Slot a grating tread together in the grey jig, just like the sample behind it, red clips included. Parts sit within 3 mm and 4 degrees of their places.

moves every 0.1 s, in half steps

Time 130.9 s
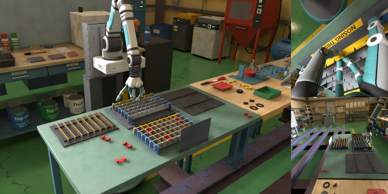C524 R487661608500600498560498420016t500484647i603467637m510512647r491513647l397467637e461511654

Rt500501500i510497492l490496492
R498488500i507498494l493497494
R498472500
R494462498498502500500i502499498l498499498
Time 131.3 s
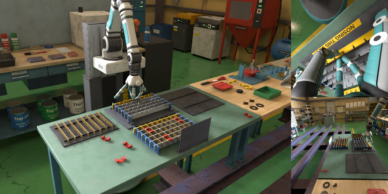C524 R487658608500600497560498420016t500484647i612464630m509512647r491513647l388463630e460509656

R490462492500508500500l499500499
R483466481500518500500m499500500r501499500
R475474467500528500500i501500499
R468482459502534500500
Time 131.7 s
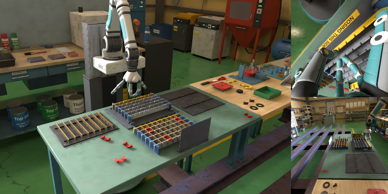C524 R482651602500600497546497411015t500484647i612464629m509513647r491512647l388463629e456507660

R466488457502538500500
R466490457500538500500
R466492457500536500500
R466494457500536500500
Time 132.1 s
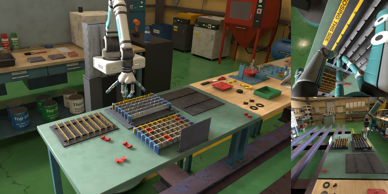C524 R475649593500600498519498402015t500484647i613464629m509513647r491512647l388463629e454508657

R468496457500538500500
R468498459500536500500
R466498459500536500500
R466498457500536500500
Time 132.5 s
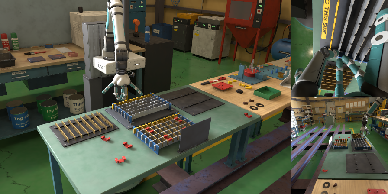C524 R469649585500600499495499400014t500484647i613464629m509513647r491512647l388463629e453510651

R468500457500536500500
R468502459500538500500
R466502459500538500500
R466502459500536500500
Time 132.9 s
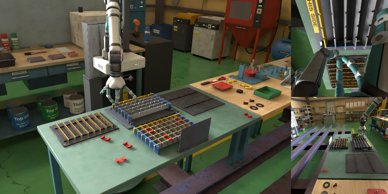C524 R461650574500600500463500407014t500484647i613464629m509513647r491512647l388463629e451513645

R468506459500536500500
R468508459500536500500
R468508459498536500500
R466510459498536500500
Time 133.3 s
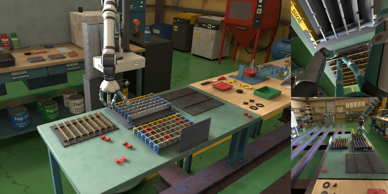C524 R455652564500600500439500421014t500484647i613464629m509513647r491512647l388463629e449517638

R466514459500536500500
R470520461500534500500
R475528467500530500500
R481530477498522500500
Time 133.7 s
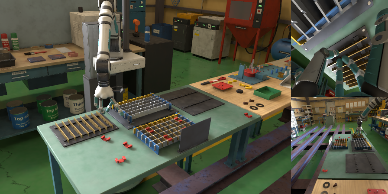C524 R449656557500600501423501436014t500484647i613464629m509513647r491512647l388463629e446523630

R490526490498510500500
R496518500
R500510502
R500504502
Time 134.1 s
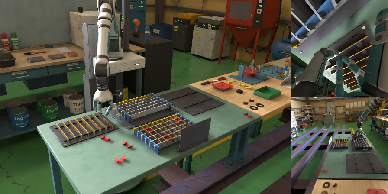C524 R448661555500600500420500440014t500484647i613464629m509513647r491512647l388463629e446525627

hold
R500500502
hold
R500498502500502500500
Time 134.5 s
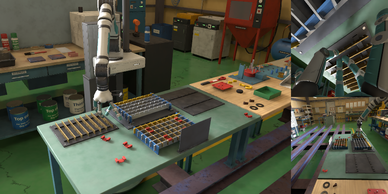C524 R448661555500600500420500440014t500484647i613464629m509513647r491512647l388463629e446525626

hold
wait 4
R500500502
hold
hold
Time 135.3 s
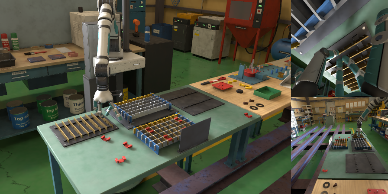C524 R448661555500600500420500440014t500484647i613464629m509513647r491512647l388463629e446526626

R500498502
hold
R500500502
R498508502
R496518500t500502500m499498500r501499500
R496522500t500505500m497495500r503496500
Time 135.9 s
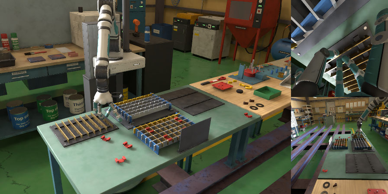C524 R448664555500600500420500440013t500486647i613464629m508512647r492512647l388463629e446527625

R498522500t500505500
R498512502t500505500m496495499r503496500
R500502502t500505500m495494501r503495500
Rt500505500m495494501r504495501
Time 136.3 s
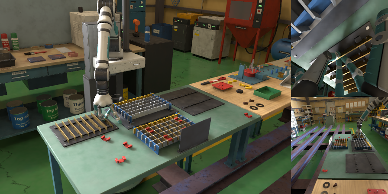C524 R448667555500600500420500440004t500491647i613464629m506508650r493508648l388463629e446528623

Rt500502499r505495501
Rt500504497i497501503m496495494r504496496l502501502
Rt500505496i495501505m495495493r505495494l506502505
Ri494502505
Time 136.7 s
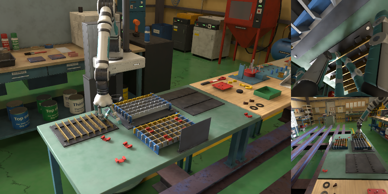C524 R448667555500600500420500440002t500491647i611464631m506507649r494507649l389464631e446528623

R498496502i494502505l506502505
R498488502i494502505r504496496l506502505
R500480502i494502505l506502505
R500472502i494502504l506502504
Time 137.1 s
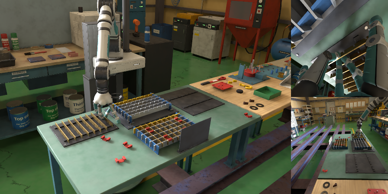C524 R448664555500600500420500440002t500492646i603467638m506507648r493507647l398467638e446527624

R500468502i497501502l505502503
R500472502i498500501l504501502
R500482502i497501502l504501502
R498492502
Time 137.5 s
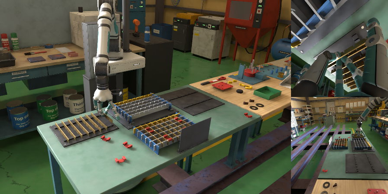C524 R448660555500600500420500440002t500492646i599468640m506507648r493507647l403469641e446525627

R498496502
hold
hold
R504484504
R510468508
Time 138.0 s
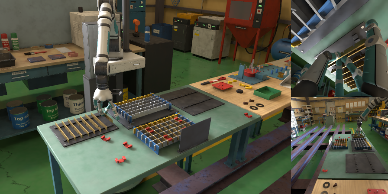C524 R448659555500600500420500440002t500492646i597468641m506507648r493507647l404469641e446524628

R529454521
R547452536498500502500
R566458546
R574472551498498502500
